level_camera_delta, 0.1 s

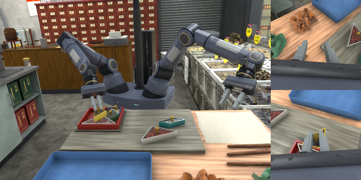R -193 395 869, 27 65 -72, -94 0 -35, 14. L 334 339 722, -62 59 -51, -64 0 77, 40. Camera 538, -2 34 94, 100 5 0

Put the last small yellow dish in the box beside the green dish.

R519501518500480500487 L500500500
